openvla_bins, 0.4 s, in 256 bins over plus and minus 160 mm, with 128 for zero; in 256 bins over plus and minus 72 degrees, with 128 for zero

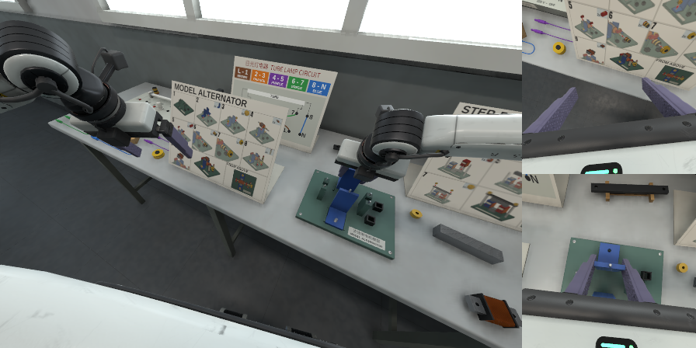R 270 5 515, 23 26 94, 89 34 -31, 50. L -258 -57 455, 2 29 96, 100 3 -3, 128. Base. Head 12 48. Camera 494, 0 -66 -75

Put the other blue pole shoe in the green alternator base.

128 132 132 128 128 128 59 128 128 128 128 128 128 255 128 128 128 128 128
